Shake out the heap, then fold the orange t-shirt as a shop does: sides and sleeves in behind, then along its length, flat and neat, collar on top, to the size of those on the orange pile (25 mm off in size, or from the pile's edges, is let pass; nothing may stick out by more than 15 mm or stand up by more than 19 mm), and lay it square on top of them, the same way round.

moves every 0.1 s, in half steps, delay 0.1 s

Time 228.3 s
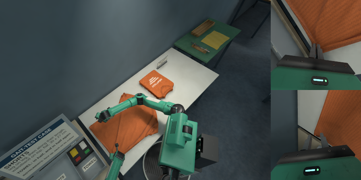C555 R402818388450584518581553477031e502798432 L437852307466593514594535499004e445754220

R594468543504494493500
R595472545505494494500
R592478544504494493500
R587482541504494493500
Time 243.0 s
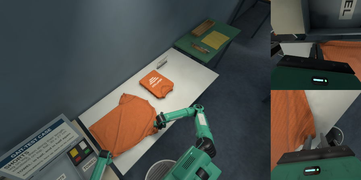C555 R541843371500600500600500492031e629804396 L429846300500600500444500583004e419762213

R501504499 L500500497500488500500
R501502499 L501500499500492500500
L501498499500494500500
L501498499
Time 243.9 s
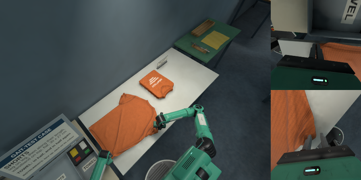C555 R541844370500600500600500492031e629805396 L429847300500600500437500578004e419762213

R504500501
hold
hold
hold
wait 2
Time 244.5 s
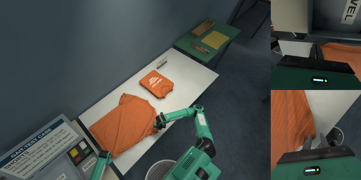C555 R541844371500600500600500492031e630805396 L429846300500600500437500578004e419761213

R500504500
R499512499
R497520500
R494526503
R494530503
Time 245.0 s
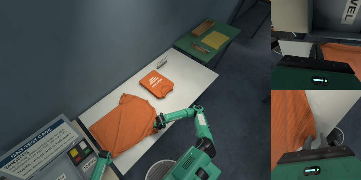C555 R541848371500600500600500492031e629807396 L429846300500600500437500578004e419761213

R496528502
R499522501
R499514501501498501500
R500506500
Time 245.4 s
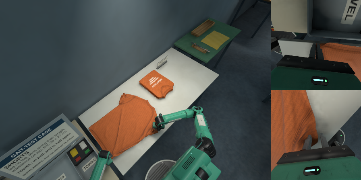C555 R539854372500600500600500493031e629808395 L429846300500600500438500578004e419761213

R501502499500500500500
hold
R501498499
hold
R501500499
R501502499500500500489
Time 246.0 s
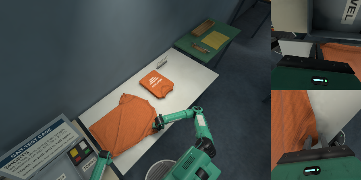C555 R539854372500600500600500493031e629809394 L429846300500600500437500578004e419761213

hold
hold
hold
R503502500500500500490
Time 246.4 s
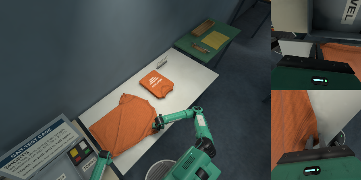C555 R539855372500600500600500493020e629809394 L429846300500600500437500578004e419761213

hold
R503502500500500500497
hold
R501502499501500499505
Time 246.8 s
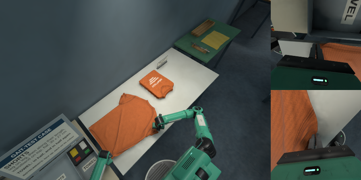C555 R539855372500600500600500493004e630809394 L429846300500600500437500578004e419761213

hold
R501502501500500500495
hold
R501502499
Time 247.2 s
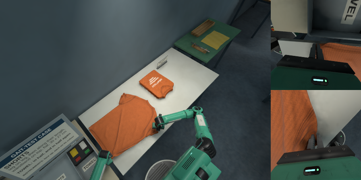C555 R539855372500600500600500493003e629809394 L429846300500600500438500578004e419761213

hold
hold
hold
hold
hold
hold
hold
hold
hold
hold
R503504500
hold
R501502499
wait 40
R503496497
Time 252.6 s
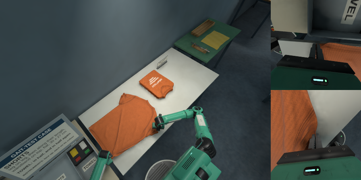C555 R539855372500600500600500493003e629809394 L429846300500600500437500578004e419761213

R503490497
R503478494
R501466493
R498458493
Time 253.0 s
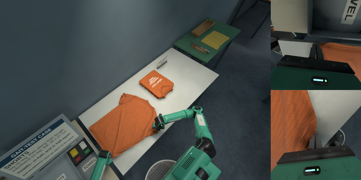C555 R539851371500600500600500493003e629808395 L429846300500600500437500578004e419761213

R497454494
R496450496e483478509
R496448496e484466515
R494450497e482460519
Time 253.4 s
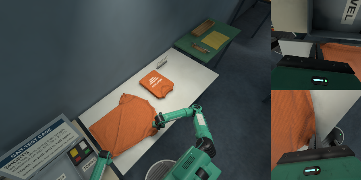C555 R538840370500600500600500493003e626803398 L429846300500600500438500578004e419761213

R493452502e481466518 L501500499
R493456505e485464516
R494464503e486462515
R496474502e491474510
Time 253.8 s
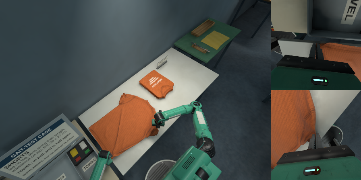C555 R536831371500600500600500493003e623794401 L429847300500600500438500578004e419761213

R499482501
hold
R500496500
hold
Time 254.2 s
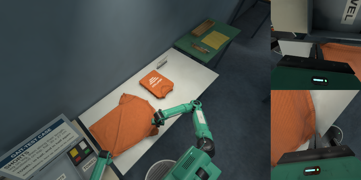C555 R536829371500600500600500493003e622793402 L429847300500600500437500578004e419761213

hold
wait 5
R503502497
R503508497
R503514497
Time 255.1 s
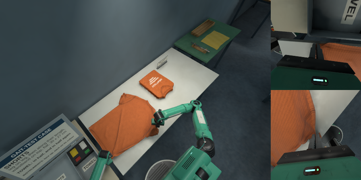C555 R536830371500600500600500493003e622793402 L429847300500600500437500578004e419761213

R504520498
R504524498
R501528499
R500532503
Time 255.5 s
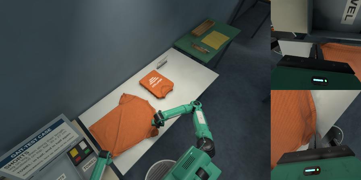C555 R536835371500600500600500493003e623795401 L429847300500600500437500578004e419761213

R502532507
R499532516
R498532523
R497530524
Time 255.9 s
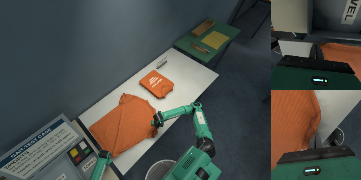C555 R536843374500600500600500493003e625798400 L429847300500600500437500578004e419761213

R497528524
R498526520
R498524520
R498520517
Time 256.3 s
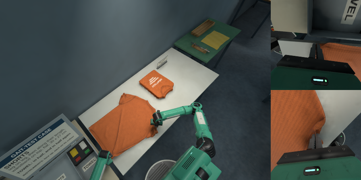C555 R535849379500600500600500493003e626799399 L429847300500600500437500578004e419761213

R498516514
R499510510
R500506506
hold
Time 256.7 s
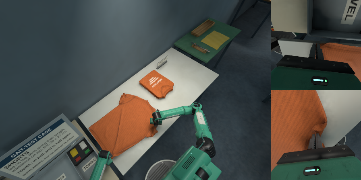C555 R534852382500600500600500493003e626800399 L429847300500600500437500578004e419761213

hold
hold
R501498499500500500527
hold
hold
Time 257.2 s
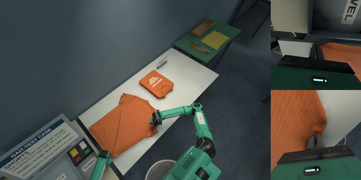C555 R534852382500600500600500493030e626800399 L429847300500600500437500578004e419761213

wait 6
R501496499
R501492499
R501488499
R503474500
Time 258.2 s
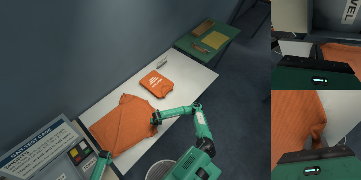C555 R534851382500600500600500493030e626800399 L429847300500600500437500578004e419761213

R501456499
R501446499
R501446499
R503456497500506500510
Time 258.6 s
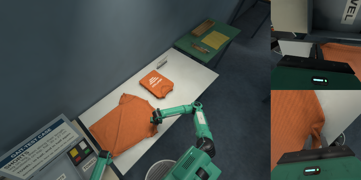C555 R534842382500600500600500493030e625796400 L429847300500600500437500578004e419761213

R503474494500516500500
R501488493500524500500
R501494490500530500500
R499496486500534500500
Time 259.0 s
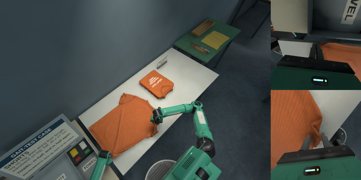C555 R534836381500600500598500480040e625796401 L429847300500600500437500578004e419761213

R496496480500534500500e489502500
R498496476500534500500
R496496475500534500500
R495498470501534499500
